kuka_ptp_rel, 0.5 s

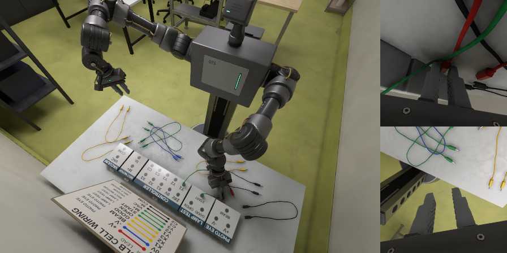R joints 146 53 -135 110 -81 45 105, 406 -396 332, -19 21 -96, 50 -82 -27, 26. L joints 94 -5 -147 99 -73 -27 67, 549 234 18, 50 50 -71, -71 71 0, 13. Torso joints 738. Base. Camera 786 137 946, -49 -22 -84, -45 89 3

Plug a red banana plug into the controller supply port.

R: PTP_REL {A1 0.09, A2 0.10, A3 -0.01, A4 0.09, A5 -0.04, A6 -0.02, A7 0.00}
L: PTP_REL {A1 1.26, A2 0.40, A3 0.48, A4 1.59, A5 -0.54, A6 0.29, A7 0.50}
L: GRIP(0.0)
